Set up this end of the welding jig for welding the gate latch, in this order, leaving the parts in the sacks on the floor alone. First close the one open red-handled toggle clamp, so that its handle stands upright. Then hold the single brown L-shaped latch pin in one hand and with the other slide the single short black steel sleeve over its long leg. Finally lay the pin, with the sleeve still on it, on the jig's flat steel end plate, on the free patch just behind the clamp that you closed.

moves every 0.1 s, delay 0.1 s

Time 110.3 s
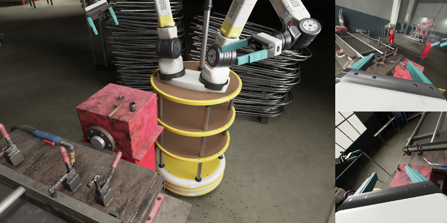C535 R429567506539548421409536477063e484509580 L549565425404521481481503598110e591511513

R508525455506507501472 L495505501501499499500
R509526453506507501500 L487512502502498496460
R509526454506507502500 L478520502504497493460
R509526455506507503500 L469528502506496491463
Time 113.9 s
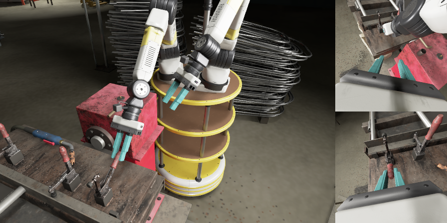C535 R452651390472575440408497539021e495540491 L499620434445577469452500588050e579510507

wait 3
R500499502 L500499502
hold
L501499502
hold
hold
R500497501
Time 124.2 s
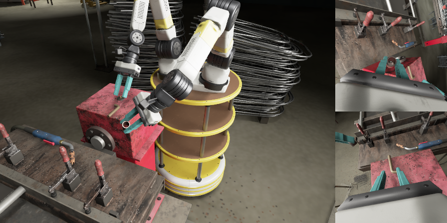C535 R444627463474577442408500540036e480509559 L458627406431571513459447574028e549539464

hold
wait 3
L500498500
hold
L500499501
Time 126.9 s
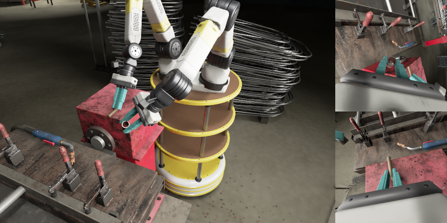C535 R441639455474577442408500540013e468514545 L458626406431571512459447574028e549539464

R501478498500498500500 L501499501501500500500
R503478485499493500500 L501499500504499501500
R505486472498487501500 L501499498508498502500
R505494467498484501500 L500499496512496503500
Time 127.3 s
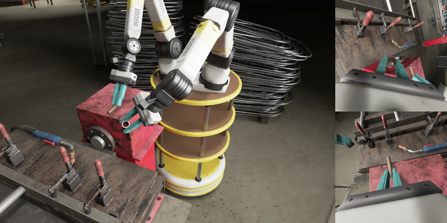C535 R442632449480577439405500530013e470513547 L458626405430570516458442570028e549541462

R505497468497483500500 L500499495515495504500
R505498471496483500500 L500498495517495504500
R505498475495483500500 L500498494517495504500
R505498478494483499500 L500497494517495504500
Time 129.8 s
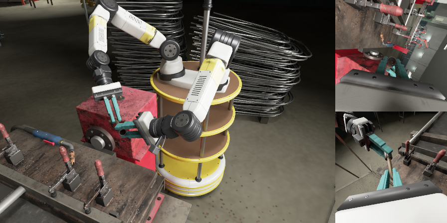C535 R450628416534561429410500457013e422549546 L454627403415537538462408505028e550562447

L494502516
L494502516
L495502513
L498501508
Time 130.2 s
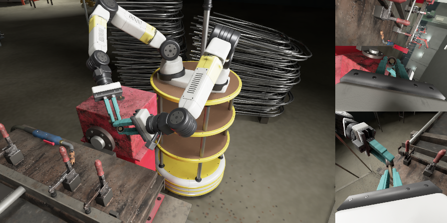C535 R450628416534561429410500457013e422549546 L451628409415537538462408505028e549559449

hold
L501499501
hold
L501499501500500500515
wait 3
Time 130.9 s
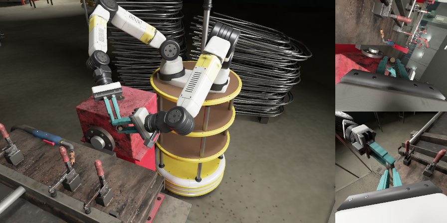C535 R450628416534561429410500457013e422549546 L450628410415537538461408505031e549559450

hold
hold
L503499500
L513495496
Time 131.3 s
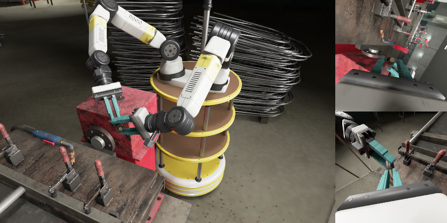C535 R450628416534561429410500457013e422549545 L450628410415537538461408505043e549559449

L525489491500500500508
L537483490
R501500500 L543480492
R501508495501498501500 L539483497500499501500
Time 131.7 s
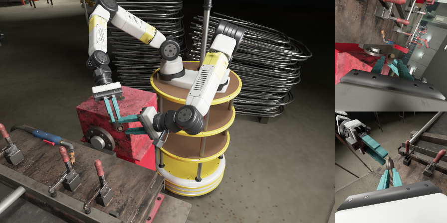C535 R450628416534561429410500457013e422549545 L465622405415537537461408505043e557554450

R500518489502495501500 L528488502
R500528483503493502500 L515493503500500500500
R499536480503492502500
R500540478503491502500e494537462
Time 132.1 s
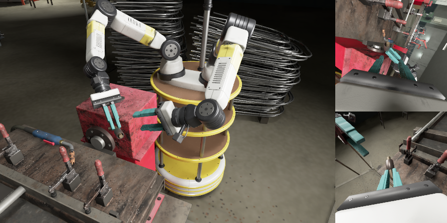C535 R449638410539565434414500450013e420558534 L472619406415537536462408504051e562550452

R500542479503491503500e497539462 L500500501500500500500
R501542480503492504500e501539463
R502541481503492503500e503539464 L501499502
R502539485502493503500e505537469
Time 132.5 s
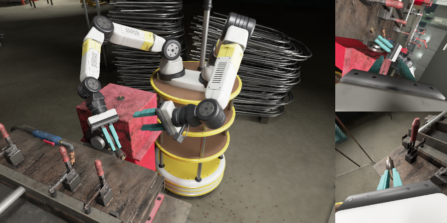C535 R449657401544570444421500438013e419575518 L472619406415537536462408504051e562550452

R501536489501495502500e505534475
R500529494501497501500e503527484
R501522498e501521491
R500514501
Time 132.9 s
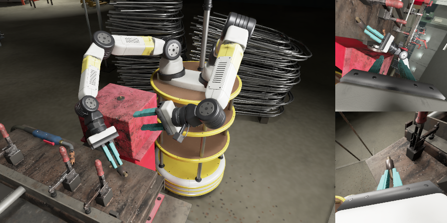C535 R450672396547572449426501433013e420586511 L472619406415537536462408504051e562550452

R500508501499501501517
R500503501
R501500501500500500500
hold
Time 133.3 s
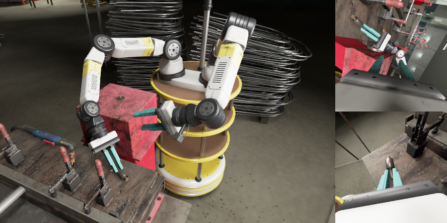C535 R449675396546572448426500433030e420587511 L472619406415537536462408504051e562550452

hold
hold
R498489504
R495477507
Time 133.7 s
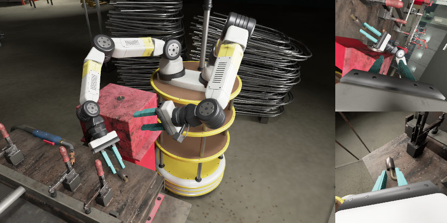C535 R450675397546572449426500433030e420586512 L472619406415537536462408504051e562550452

R493464509
R493457510
R493453509e501476512
R495454508e502479511
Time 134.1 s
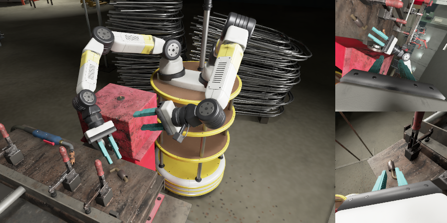C535 R446659400546572448426500433030e420574518 L472619406415537536462408504051e562550452

R496463506
R497474504
R499487503
hold
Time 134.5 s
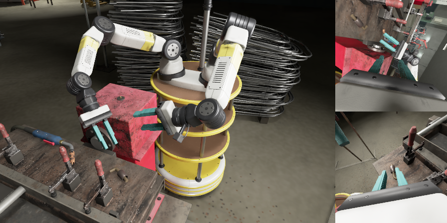C535 R444645402546572448426500433030e421568521 L472619406415537536462408504051e562550452

R501499501
L501499501
hold
hold
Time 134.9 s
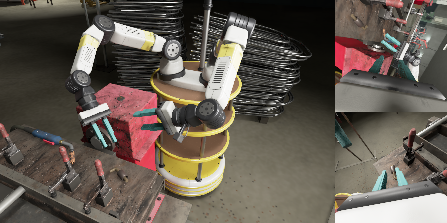C535 R444645402546572448426500433030e421568521 L472619406415537536462408504051e562550452

hold
hold
hold
hold
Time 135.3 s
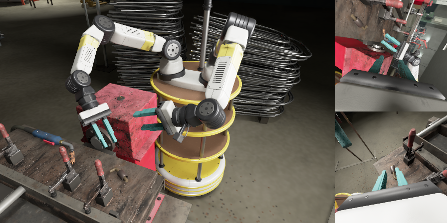C535 R444645402546572448426500433030e421568521 L472619406415537536462408504051e562550452

done
